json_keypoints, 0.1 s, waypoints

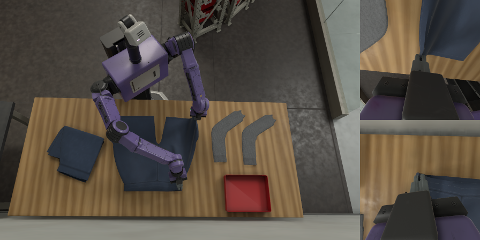R 730 -191 867, 53 -21 -82, -38 -92 0, 4. L 458 142 893, 0 0 -100, -64 -77 1, 4. Base. Camera 763 -280 2274, -24 22 -94, 60 80 4
{"right": {"points": [666.5, -165.7, 966.0, 734.4, -180.3, 867.5, 725.1, -202.7, 867.4]}, "left": {"points": [458.7, 142.9, 1012.9, 450.4, 133.0, 893.0, 465.8, 151.5, 892.8]}, "base": [0.0, 0.0, 0.000]}

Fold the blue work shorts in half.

{"right": {"points": [656.6, -178.4, 996.4, 722.6, -196.2, 897.1, 713.1, -216.8, 897.0]}, "left": {"points": [432.3, 109.1, 1068.6, 425.9, 101.3, 948.6, 438.6, 116.8, 948.6]}, "base": [1.0, 0.0, 0.002]}
